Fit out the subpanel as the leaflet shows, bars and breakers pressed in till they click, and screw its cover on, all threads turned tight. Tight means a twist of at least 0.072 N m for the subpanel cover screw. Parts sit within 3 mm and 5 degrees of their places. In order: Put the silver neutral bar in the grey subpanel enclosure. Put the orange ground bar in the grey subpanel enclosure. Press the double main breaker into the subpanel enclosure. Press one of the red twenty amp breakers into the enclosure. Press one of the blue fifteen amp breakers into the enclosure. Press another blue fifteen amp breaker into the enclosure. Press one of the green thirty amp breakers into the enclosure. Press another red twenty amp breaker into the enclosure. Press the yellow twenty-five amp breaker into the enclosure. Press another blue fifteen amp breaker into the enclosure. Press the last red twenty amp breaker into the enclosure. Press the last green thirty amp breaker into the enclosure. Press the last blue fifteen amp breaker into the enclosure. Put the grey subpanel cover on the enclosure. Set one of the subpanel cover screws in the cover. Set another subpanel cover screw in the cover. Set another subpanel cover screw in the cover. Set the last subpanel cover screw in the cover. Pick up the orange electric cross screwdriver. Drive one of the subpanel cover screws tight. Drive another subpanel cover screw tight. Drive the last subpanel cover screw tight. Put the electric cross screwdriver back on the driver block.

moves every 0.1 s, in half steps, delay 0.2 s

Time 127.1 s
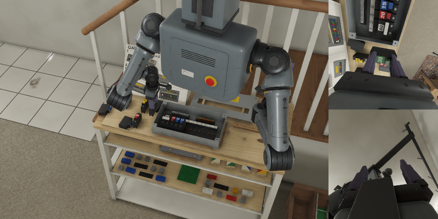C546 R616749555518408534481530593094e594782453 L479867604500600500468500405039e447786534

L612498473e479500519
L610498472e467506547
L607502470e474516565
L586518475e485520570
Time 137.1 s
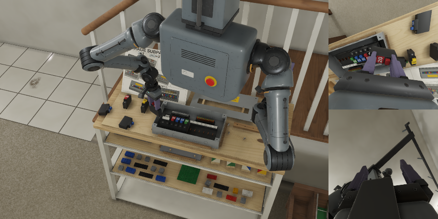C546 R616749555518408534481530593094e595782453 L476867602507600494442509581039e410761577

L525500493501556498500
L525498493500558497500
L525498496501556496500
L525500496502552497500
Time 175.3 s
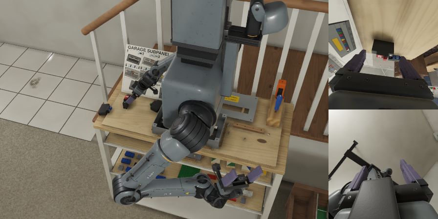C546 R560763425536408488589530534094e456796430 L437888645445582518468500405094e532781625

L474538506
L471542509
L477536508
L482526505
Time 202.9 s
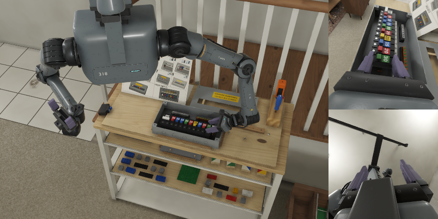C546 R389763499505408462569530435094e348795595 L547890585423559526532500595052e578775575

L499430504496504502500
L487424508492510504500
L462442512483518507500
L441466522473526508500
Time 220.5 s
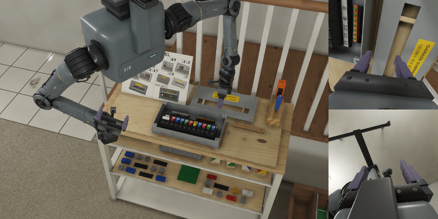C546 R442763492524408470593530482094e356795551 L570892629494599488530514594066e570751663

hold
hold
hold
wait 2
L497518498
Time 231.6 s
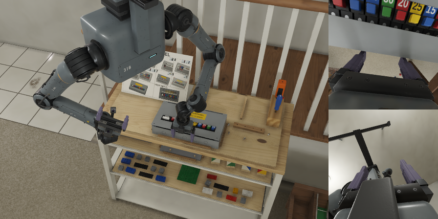C546 R442763492524408470593530482094e356795551 L512894569500600501595500468094e553800632

L501504508
L500504510
L502504511500500500500
L503504510
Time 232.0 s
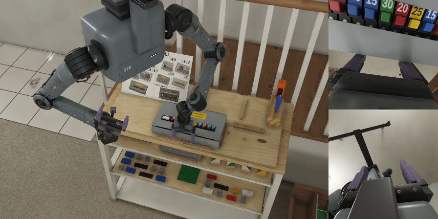C546 R442763492524408470593530482094e356795551 L513894570500600500595500469094e554799633

L503504510
L501504508
L501504508
L503504507
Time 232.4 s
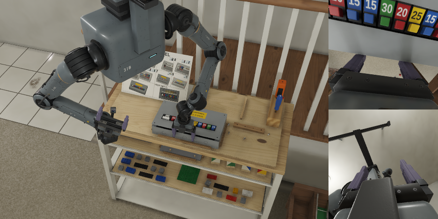C546 R442763492524408470593530482094e356795551 L513895571500600500595500469094e554798634

hold
hold
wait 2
L498488496
L496472488
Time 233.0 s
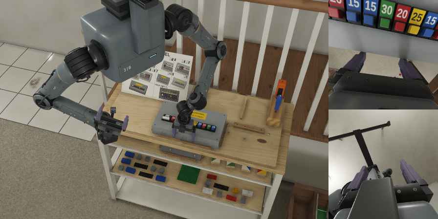C546 R442763492524408470593530482094e356795551 L513895572500600500595500469094e555798635

L497450483500502500500
L505440489500506500460
L529454503500518500460
L557474513500532500460
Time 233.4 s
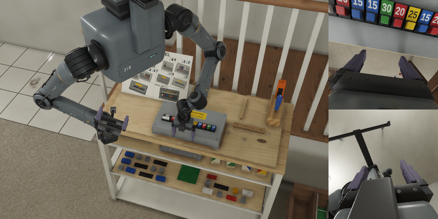C546 R442763492524408470593530482094e356795551 L513887569500600500594500467094e554799634

L581488520502544501460
L596496526502554501460
L601500530500558500464
L602502532500558500500
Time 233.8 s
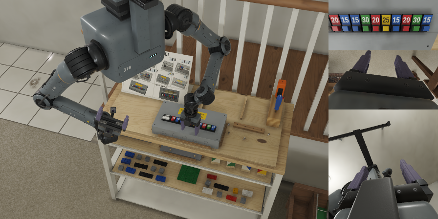C546 R442763492524408470593530482094e356795551 L524882572500600500585500447061e561792636

L601500530500558500500
L601500527500560500500
L603500528498560499500
L601500530498558499500
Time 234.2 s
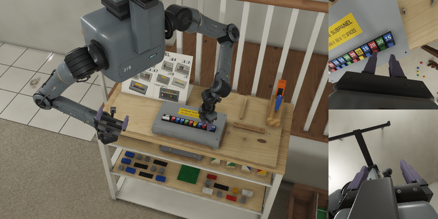C546 R442763492524408470593530482094e356795551 L547882579500600501554501416028e570778642

L597502529500556500500
L588508525500552500500
L565516519500538500500
L538522512500522500500
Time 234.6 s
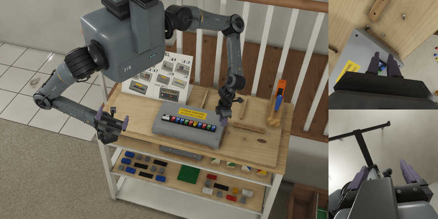C546 R442763492524408470593530482094e356795551 L571883586500600500507500400025e575767645

L517516504500510500500
hold
hold
hold
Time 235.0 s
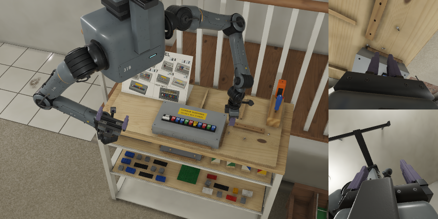C546 R442763492524408470593530482094e356795551 L579886588500600500492500400025e575767645

hold
hold
L498500499
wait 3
R500504500 L500504500
R500518500e500518500 L500516500e504514498
R500534500e498536499 L500534500e504532498
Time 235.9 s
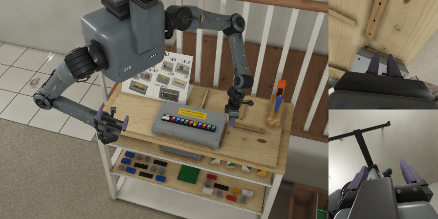C546 R442763492524408470593530482094e357795552 L579886588500600500492500400025e575768645

R500544500e500544500 L500544500e500544500
R500546500e503542502 L500546500e498544499
R500544500e503540502 L500544500e500542497
R500532500e497538498 L500534500e502534501
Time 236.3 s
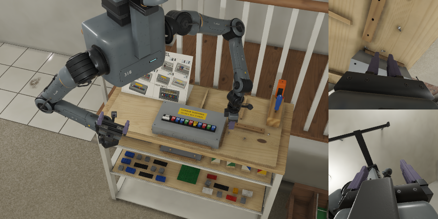C546 R442771492524408470593531482094e357802552 L579894588500600500492500400025e576774644

R500516500e493524495 L500516500e502520504
hold
hold
hold
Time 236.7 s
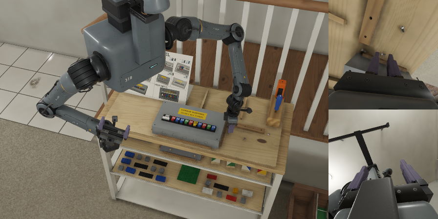C546 R442776492524408470594530482094e356809551 L579900588500600500492500400025e576781644

hold
L500516500
L501530498
L500534497
L501530498
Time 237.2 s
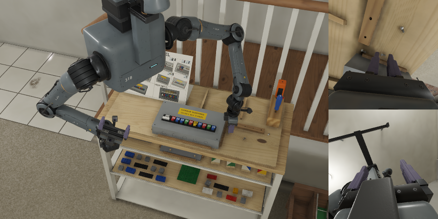C546 R442777492524408470593530482094e356809551 L579902588500600500492500400025e575783643

L500520500
L500510500
hold
hold
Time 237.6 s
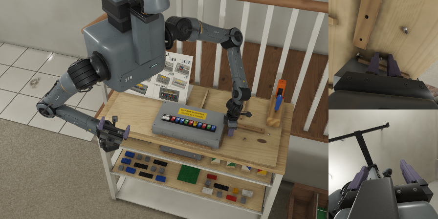C546 R442777492524408470593530482094e356809551 L579908588500600500492500400025e574786642

hold
hold
hold
L500502500498500499492
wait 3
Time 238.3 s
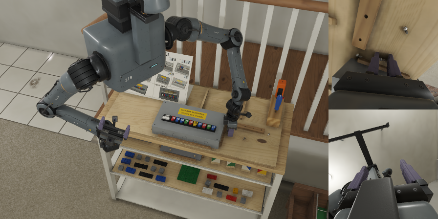C546 R442777492524408470593530482094e356809551 L579908588500600500492500400025e574786642

L501502498500500500492
L498502499500500500493
hold
L500502500500500500493
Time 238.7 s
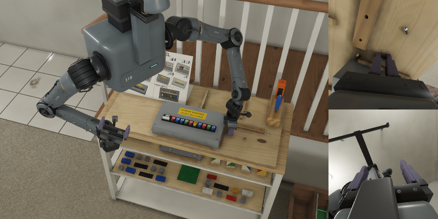C546 R442777492524408470593530482094e356809551 L579908588500600500492500400016e574786642

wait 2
L500482497500496500500
L502464494500490500500
L507468483500476500500
L507482473500460500500
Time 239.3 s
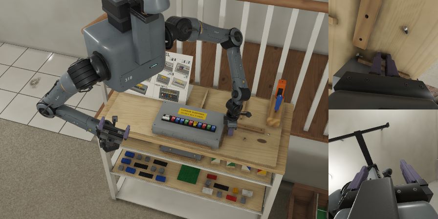C546 R442777492524408470593530482094e356809551 L579906588500600500493500400016e574785642

L507492466500450500500
L511496464500446500500
L510498461500446500500
L510498461500446500500
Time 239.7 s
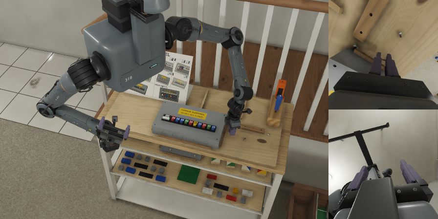C546 R442777492524408470593530482094e356809551 L581901581500600500526500403016e575787640

L509500462500446500500
L511500464500444500500
L509498462500444500500
L509498462500446500500
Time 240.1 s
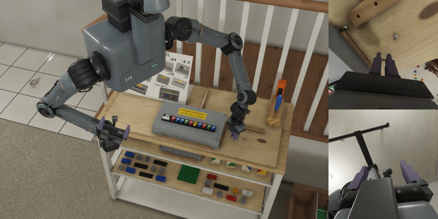C546 R442777492524408470593530482094e356809551 L583901574500600500559500419016e574791636

L509498462500446500500
L509498462500446500500
L510500465500450500500
L508506471500456500500
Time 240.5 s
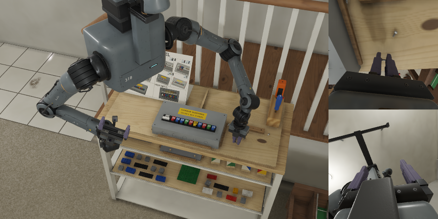C546 R442777492524408470593530482094e356809551 L585901565500600500590500456016e572797628

L505522482500472500500
L501536491500486500500
L500534497
L500520500
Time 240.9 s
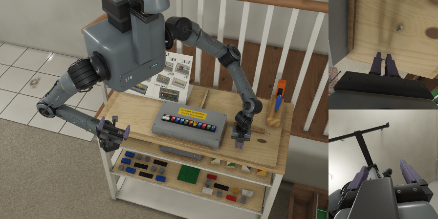C546 R442777492524408470593530482094e356809551 L587904559500600500598500482016e570801623

L502508501
hold
hold
hold
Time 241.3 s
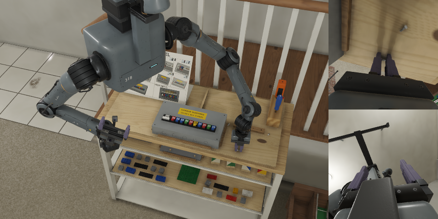C546 R442777492524408470593530482094e356809551 L587908559500600500599500483016e569802622

L500500500500500500511
hold
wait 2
L498498499
L498484499
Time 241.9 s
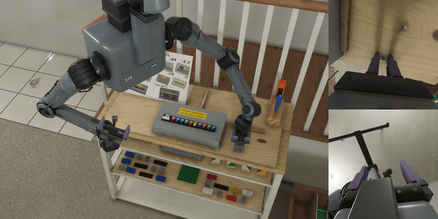C546 R442777492524408470593530482094e356809551 L587908559500600500599500483027e569802622

L500470500
L502468501
L502472501
L500482500
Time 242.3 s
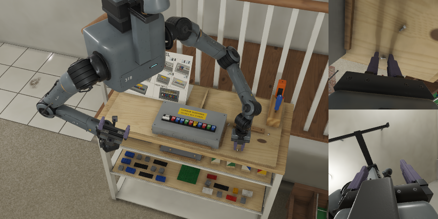C546 R442777492524408470593530482094e356809551 L586904559500600499599500483027e570801624

hold
hold
hold
R500496500 L500496500
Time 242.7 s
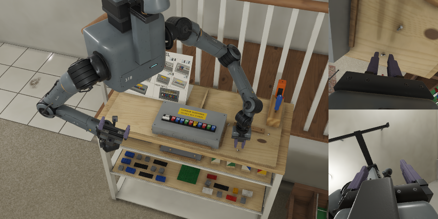C546 R442777492524408470593530482094e356809551 L587900559500600500599500483027e571800625

R500482500e500482500 L500482500e504478498
R500466500e500464500 L500466500e502460497
R500456500e500456500 L503454500e501454498
R500454500e498458499 L500454500e500458500
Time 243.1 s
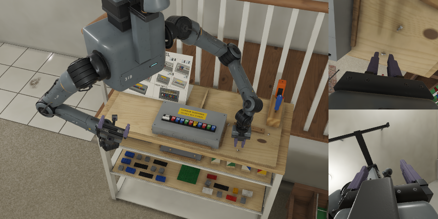C546 R442772492524408470593530482094e356805551 L587896559500600500599500483027e572795625

R500456500e498458499 L500458500e501460498
R500468500e503462502 L500470500e500464497
R500486500e505480503 L500486500
hold
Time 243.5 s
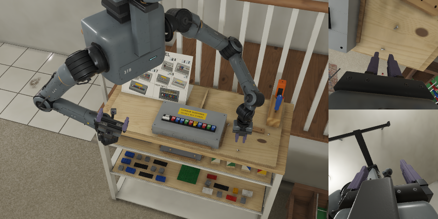C546 R442763492524408470593530482094e356796551 L587887559500600500599500483027e572786625

hold
hold
L500498500
L500498500500498500497
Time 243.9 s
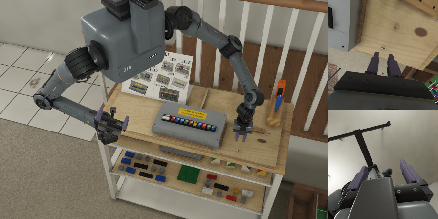C546 R442763492524408470593530482094e356796551 L587887559500600500599500483027e571786625

L499504502500486500500
L497510500500472500500
L496514499500456500500
L494516498500444500500
L493520500500440500500
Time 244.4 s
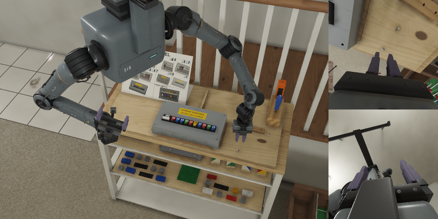C546 R442763492524408470593530482094e356796551 L586888559500600500600500494024e571786625

L494520501500440500500
L493518500500442500500
L496518499500440500500
L493520500500440500500
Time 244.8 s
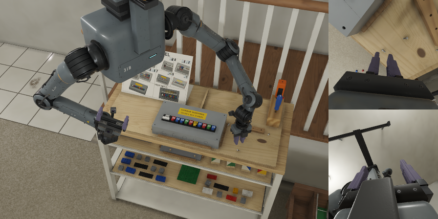C546 R442763492524408470593530482094e356796551 L585892559500600500590500543024e566792624

L493518500500442500500
L494518501500442500500
L496518499500442500500
L496516499501450498500
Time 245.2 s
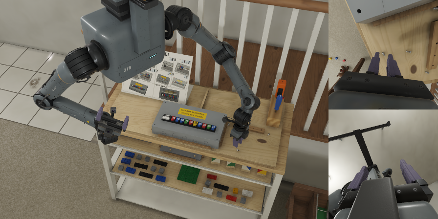C546 R442763492524408470593530482094e356796551 L583896559500600500562500579024e561796624

L496512499500464500500
L497506500500482500500
L500500500500494500500
hold
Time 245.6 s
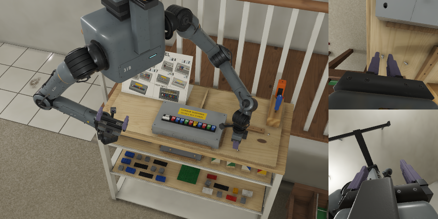C546 R442763492524408470593530482094e356796551 L582900559500600500533500595024e558799623

L500500500
hold
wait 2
L500516500500498500500
L500530500
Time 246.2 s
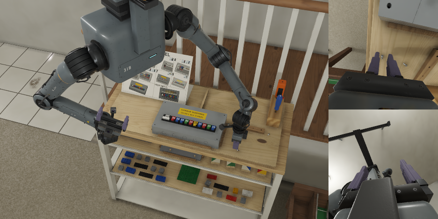C546 R442763492524408470593530482094e356796551 L582900559500600500532500595024e558799623

L498534499500496500500
L501530498
L501520498
L500510500
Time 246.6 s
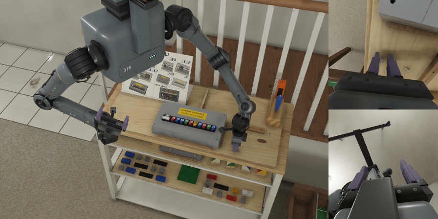C546 R442763492524408470593530482094e356796551 L582906559500600500529500596024e557800621

hold
hold
hold
L500500500500498500492
hold
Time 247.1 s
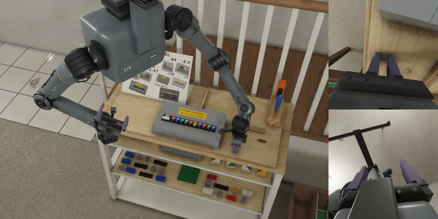C546 R442763492524408470593530482094e356796551 L583908559500600500529500596024e556801620

hold
hold
L500500500500500500494
hold
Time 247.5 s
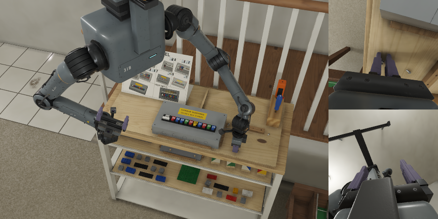C546 R442763492524408470593530482094e356796551 L583908559500600500529500596016e556801620

L500500500500500500497
hold
L500500500500500500497
hold
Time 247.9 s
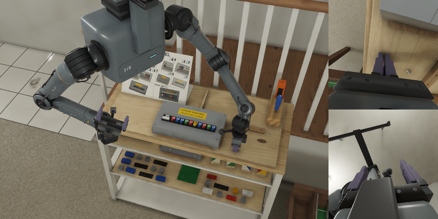C546 R442763492524408470593530482094e356796551 L583908559500600500529500596008e556801620

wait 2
L499476502
L498446503499498502500
L497420508495494507500e517480539
L494406513492486511500e519474545
L487416522488478521500
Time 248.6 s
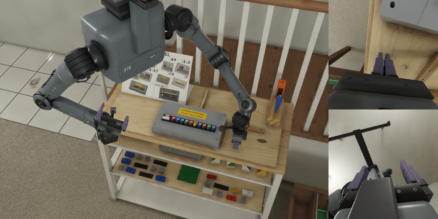C546 R442763492524408470593530482094e356796551 L582897560498600498526502596008e558799625

L481440531483470527500
L476468537480464532500
L475488539479462537500
L475496539479460537500
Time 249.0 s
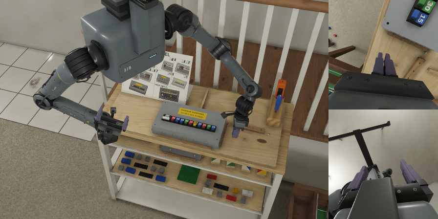C546 R442763492524408470593530482094e356796551 L578883566482597484504517599008e558794638

L476496537478460536500
L478496538476460534500
L480496539476460534500
L480494539476460534500e465496539
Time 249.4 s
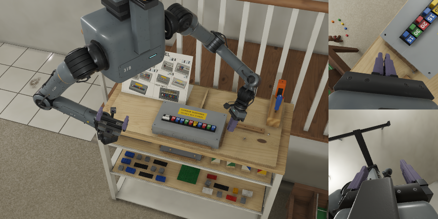C546 R442763492524408470593530482094e356796551 L573882574465585460468529590008e551793649

L482494539477460533500e468492539
L484494540478458531500
L485494538478456528500
L484494540477456526500
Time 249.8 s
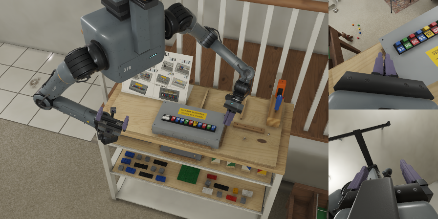C546 R442763492524408470593530482094e356796551 L569881583463566435435531569008e542793658

L487494542477456526500
L489494544477454526500
L490494542476454524500
L489496544477454523500
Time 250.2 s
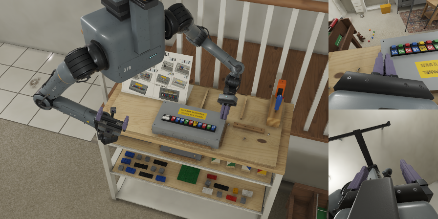C546 R442763492524408470593530482094e356796551 L567880591475549417413526541008e532794662

L491496545478454524500
L491500545478454524500
L493506541479456522500
L494512533483466517500
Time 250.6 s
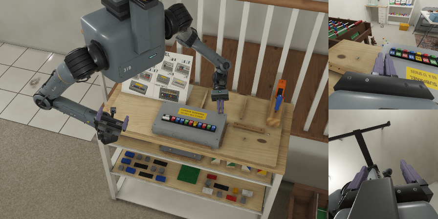C546 R442763492524408470593530482094e356796551 L564879601500531405401513504008e519797663

L498516520488478511500
L501510508494490505500
L500504503
hold
